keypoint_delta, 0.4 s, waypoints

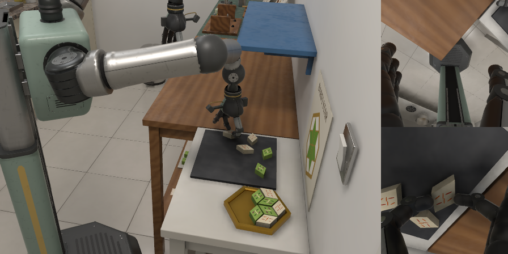R 163 705 1129, 4 100 0, -37 2 93, 25, tips 0 -24 129, 23 94 136, 0 20 131, -23 95 136. L -48 469 1324, 0 100 0, 37 0 -93, 126, tips 0 76 145, 23 -74 147, 0 -74 147, -23 -74 147. Base. Camera 741, 1 52 86, 100 -2 0

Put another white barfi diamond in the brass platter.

R504476438497501515502501485t500503499i500500499m500497498r500499501 L499500500501500500501500500 B500500500
